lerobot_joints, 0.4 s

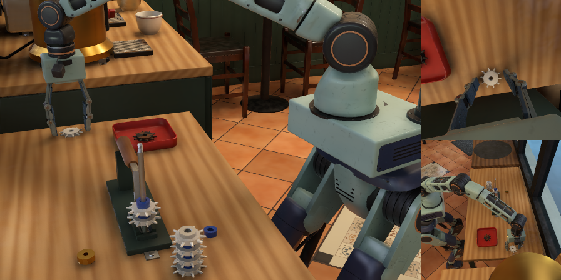R joints 45 61 1 55 -1 65 -125, 501 -462 26, 0 0 -100, 99 -15 0, 70. Torso joints 328. Base. Camera 861 851 592, -46 -78 -42, -86 51 0
{"j1.pos": 45.1, "j2.pos": 60.6, "j3.pos": 1.4, "j4.pos": 54.7, "j5.pos": -1.3, "j6.pos": 65.0, "j7.pos": -125.3, "grip.pos": 50, "t1.pos": 328.4, "forward.pos": 0.0, "left.pos": 0.0, "turn_left.pos": 0.0}

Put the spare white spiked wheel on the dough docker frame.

{"j1.pos": 45.1, "j2.pos": 61.1, "j3.pos": 1.4, "j4.pos": 54.9, "j5.pos": -1.3, "j6.pos": 64.3, "j7.pos": -125.3, "grip.pos": 50, "t1.pos": 328.4, "forward.pos": -0.2, "left.pos": 0.2, "turn_left.pos": 0.0}
